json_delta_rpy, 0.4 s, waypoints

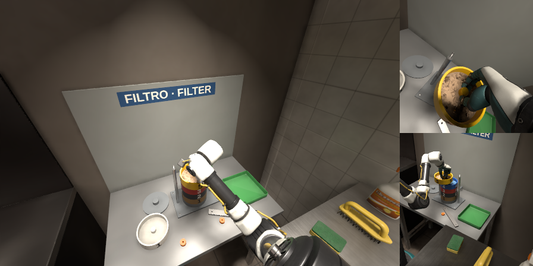R 469 -366 259, 0 0 -100, 97 -25 0, 16, tips 15 31 124, 24 63 125, 6 62 124, -10 41 57, -22 41 51. Base. Camera 63 -62 790, 66 -54 -52, -63 -78 0

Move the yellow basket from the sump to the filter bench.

{"arm": {"position": {"x": -83.9, "y": 43.5, "z": -7.3}, "rotation": {"roll": 0.3, "pitch": 0.1, "yaw": -8.3}, "grip": 0.01, "thumb": {"thumb_x": 1.7, "thumb_y": 15.0, "thumb_z": -4.0}, "index": {"index_x": -1.2, "index_y": -9.0, "index_z": -2.0}, "middle": {"middle_x": -0.1, "middle_y": -5.8, "middle_z": -2.1}, "ring": {"ring_x": -1.0, "ring_y": 0.8, "ring_z": -0.6}, "little": {"little_x": 0.3, "little_y": 0.0, "little_z": -0.1}}, "base": {"forward": -0.1, "left": -0.2, "turn_left": 0.0}}
